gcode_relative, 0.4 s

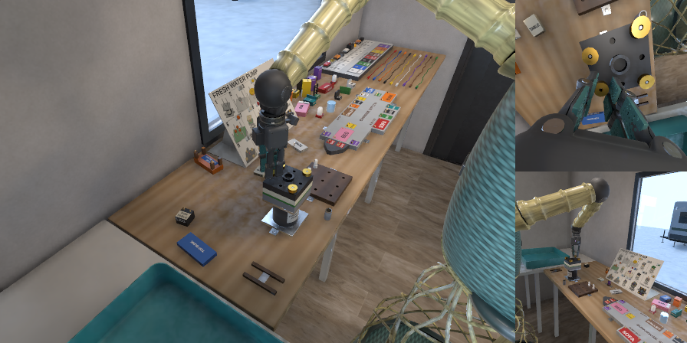R 607 122 203, -1 0 -100, -88 48 1, 22. Base. Camera 193 676 744, 50 -60 -63, -77 -64 0

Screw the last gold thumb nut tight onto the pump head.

G91 G1 X-0.4 Y0.7 Z-6.1 A0.0 B0.0 C0.0 S11.5
